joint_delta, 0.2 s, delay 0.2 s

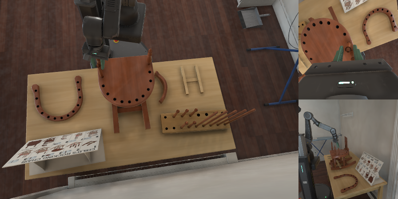R joints 89 19 97 -1 50 5, 2 -450 377, -1 -24 -97, -100 5 0, 31. Torso joints 452. Base. Camera 231 -891 1303, 3 32 -95, 99 12 7

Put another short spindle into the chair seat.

R487468448498586512505
